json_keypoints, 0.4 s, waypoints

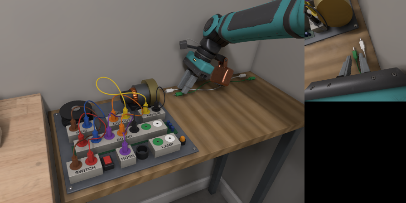R 735 147 25, -7 45 -89, 99 16 0, 24. Camera 52 408 461, 80 -18 -57, -18 -98 5
{"arm": {"points": [743.4, 92.5, 131.6, 713.7, 143.3, 24.7, 756.7, 150.1, 24.9]}}

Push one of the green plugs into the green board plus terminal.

{"arm": {"points": [742.5, 99.6, 117.2, 712.9, 150.5, 10.4, 755.9, 157.3, 10.6]}}
